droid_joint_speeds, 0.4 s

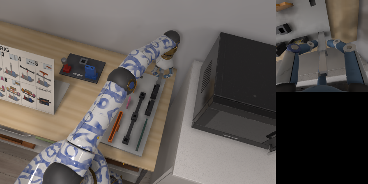R joints 9 73 -28 36 28 75 22, 682 -196 110, 0 -1 -100, 67 -74 1, 28, tips 0 -20 147, 19 11 146, -20 12 146. Torso joints 584. Base. Camera 20 -177 1018, 49 6 -87, 27 -96 8

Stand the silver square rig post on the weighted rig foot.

[0.00, 0.00, 0.00, 0.00, 0.00, 0.00, 0.00, 0.95, 0.000, 0.011, -0.004, -0.010, -0.005, -0.004, 0.007, -0.003, -0.002, 0.000, 0.000, 0.000, 0.000]
